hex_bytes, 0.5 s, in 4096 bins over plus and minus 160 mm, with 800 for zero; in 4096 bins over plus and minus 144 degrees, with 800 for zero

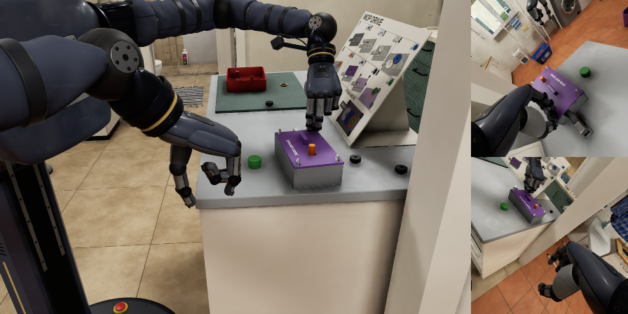R -47 280 449, 0 100 0, 90 0 43, 27, tips 15 17 124, 15 75 125, 6 43 74, -10 41 66, -21 39 59. L 168 335 824, 0 100 1, 12 -1 99, 14, tips 16 -32 124, 25 -61 126, 6 -61 125, -10 -42 56, -22 -42 51. Base. Camera 1286, -2 45 89, 100 4 0

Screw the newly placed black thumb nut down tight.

800800800800800800B908008008008008008008008008008008008008008008007F77FB7F98087FB953FF4800800800800800800800800800800800800800800800800800800
